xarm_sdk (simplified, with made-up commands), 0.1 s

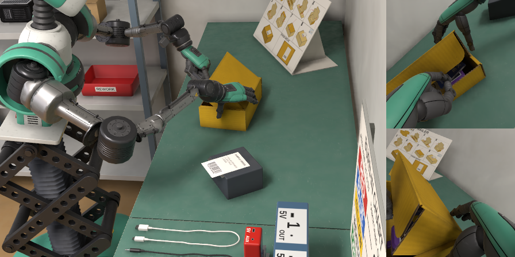R 606 39 81, 8 40 -91, 85 45 27, 96, tips 15 -12 123, 21 101 126, 4 106 125, -12 107 122, -28 105 102. L 480 170 93, -14 -5 -99, -92 38 11, 0, tips 33 -78 94, 29 -111 121, 5 -40 64, -10 -38 59, -22 -37 55. Base. Camera 581 -1538 982, -6 85 -53, 100 2 -8
right.set_servo_cartesian([605.6, 38.5, 81.3, 163.7, -17.9, 123.0])
right.set_gripper_position(850)
right.move_thumb(14.9, -12.4, 122.9)
right.move_index(21.1, 100.5, 125.8)
right.move_middle(3.8, 106.2, 125.3)
right.move_ring(-12.4, 106.7, 121.7)
right.move_little(-28.4, 104.7, 102.1)
left.set_servo_cartesian([479.6, 169.8, 92.9, 173.6, -5.5, -112.0])
left.set_gripper_position(0)
left.move_thumb(33.1, -77.9, 94.1)
left.move_index(29.5, -110.7, 121.3)
left.move_middle(5.2, -40.1, 64.2)
left.move_ring(-10.1, -37.6, 59.1)
left.move_little(-22.3, -37.2, 54.8)
base.move(0.0, 0.0, 0.0)

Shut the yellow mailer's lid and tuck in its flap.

right.set_servo_cartesian([585.3, 45.1, 99.9, 163.9, -18.1, 123.7])
right.move_thumb(14.9, -12.7, 122.7)
right.move_index(22.3, 92.7, 127.5)
right.move_middle(3.9, 105.6, 125.2)
right.move_ring(-12.4, 106.5, 121.7)
right.move_little(-28.4, 104.8, 102.2)
left.set_servo_cartesian([479.8, 169.8, 97.6, 173.6, -5.5, -112.0])
left.move_thumb(32.9, -78.5, 94.6)
left.move_index(29.4, -112.0, 120.2)
left.move_middle(5.3, -40.2, 64.7)
left.move_ring(-10.1, -37.7, 58.9)
left.move_little(-22.2, -37.2, 54.7)
